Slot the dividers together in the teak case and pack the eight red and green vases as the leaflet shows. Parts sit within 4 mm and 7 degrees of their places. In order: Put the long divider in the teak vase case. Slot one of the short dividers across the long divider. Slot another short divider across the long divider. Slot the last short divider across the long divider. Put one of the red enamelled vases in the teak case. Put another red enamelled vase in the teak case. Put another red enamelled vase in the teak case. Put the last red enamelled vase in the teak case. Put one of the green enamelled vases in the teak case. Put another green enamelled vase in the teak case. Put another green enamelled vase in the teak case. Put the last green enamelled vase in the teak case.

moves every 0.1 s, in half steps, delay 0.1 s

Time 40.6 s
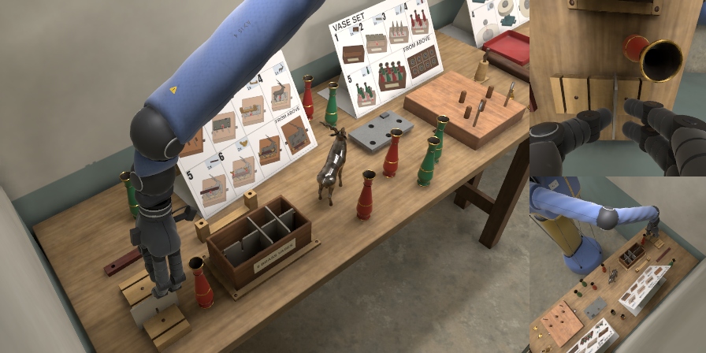C544 R433707384487598483560494420012t500482676i515516678m485517678e527562441

R499510498
R499522498
R500532497
R500536497t500503500i500496500m500496500
R503532498t500504500i500495500
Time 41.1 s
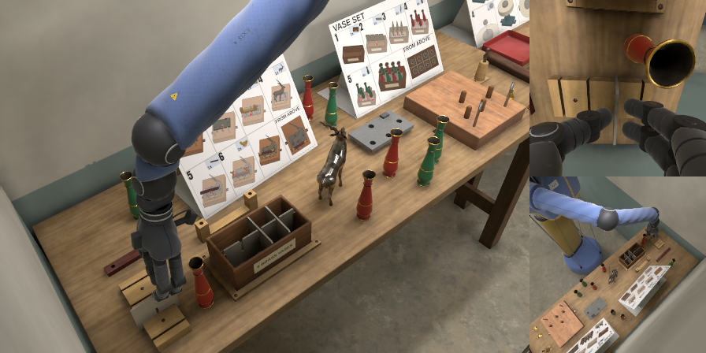C544 R432711384487598483560494420012t500482676i515516678m485517678e527566440

R502522499i500495500m500495500e499532496
R503512498t500504500i500495500m500495500e502526499
Rt500504500i500495500m500495500
Rt500504500i500495500m500495500
Rt500502499i500498499m500498499
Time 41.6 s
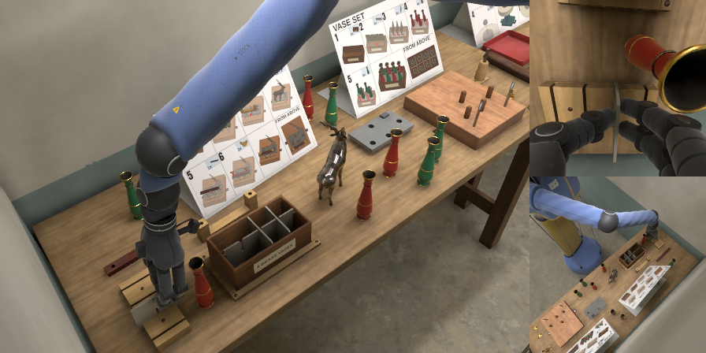C544 R433717384487598483560494420001t500486676i515510679m485511678e527571440

Rt500506497i500495497m500496497
Rt500511495i500492496m500492496
Rt500512495i500491496m500491496
Ri500491496
R500494497t500511495
R500478497
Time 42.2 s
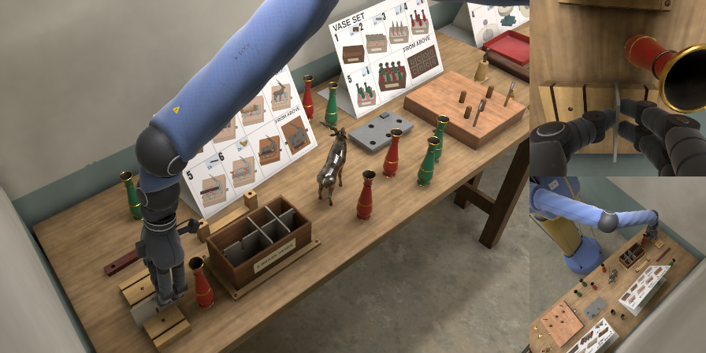C544 R433717384487598483560495420000t500488676i515509678m485510678e527571440

R500462497
R500444500500502500500
R502436503502510499500
R502426513502526496500
R503422520501540494500e510464517
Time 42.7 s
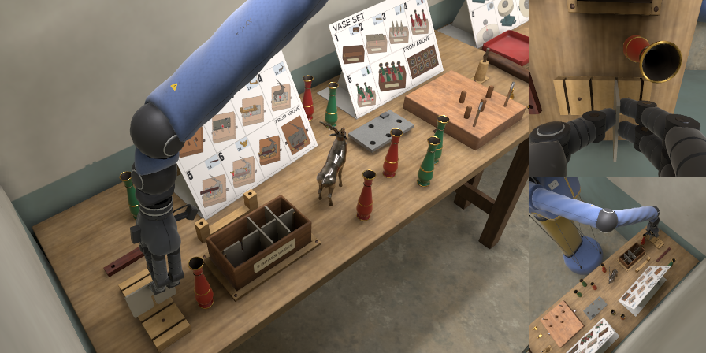C544 R433706385486598484558495418000t500488676i515509678m485510678e528564443

R508422537501550494500e516466525
R515424546502554493500e520468530
R528432554502558493500e526470538
R539438556502558496500
R554448552502558496500
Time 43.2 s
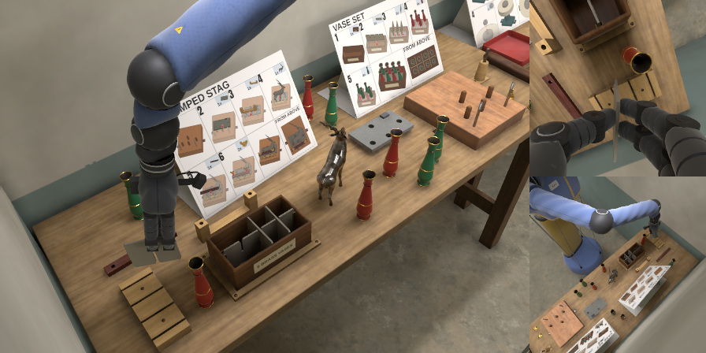C544 R437685398485599493510495401000t500488676i515509678m485510678e534553452

R565452543502558496500
R577464529503558498500
R584474519503558500500e540490547
R590488510503558500500
R590504507501558502500
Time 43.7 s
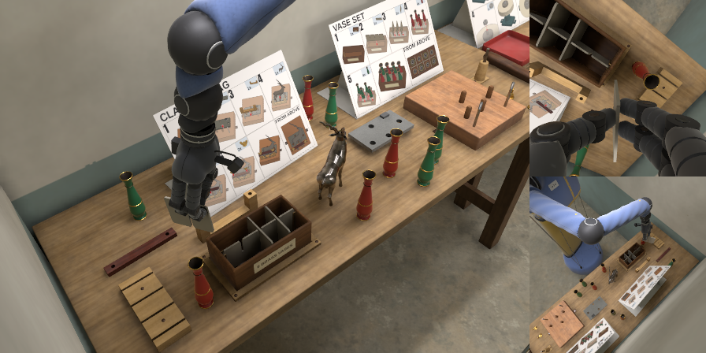C544 R454676407484599502463496407000t500488676i515509678m485510678e546549467

R581526504501554502500
R568540504502550503500
R551552501502540503500e503540508
R536558501501528502500e501542504
R520552500500516500500e498540501
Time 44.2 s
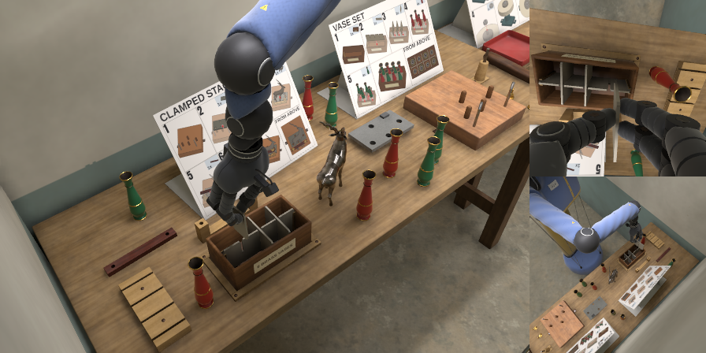C544 R474685410484598512423495436000t500488676i515509678m485510678e552555475

R509540498e496530498
R503518498e497520500
R502504499e501508502
Re501502502
hold
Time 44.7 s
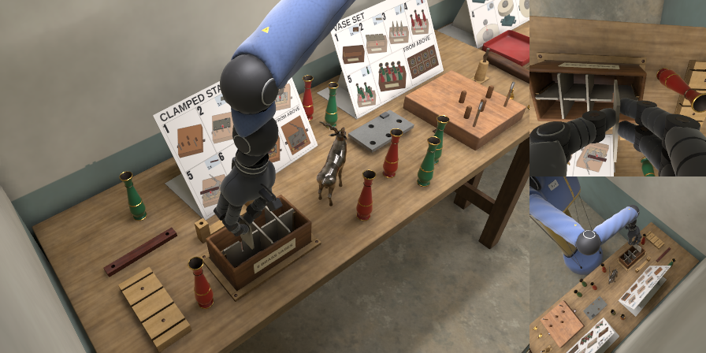C544 R476692410484598512420495440000t500488676i515509678m485510678e552561475

hold
hold
R502500499500502503500
R503504500499502506500
R504512499
R503518498
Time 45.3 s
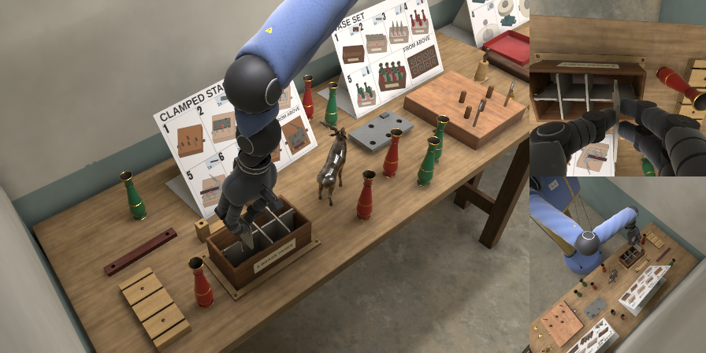C544 R476693411482598512420493441000t500488676i515509678m485510678e553562476

R502522496
R499522496
R500526497
R500530497
R502538496
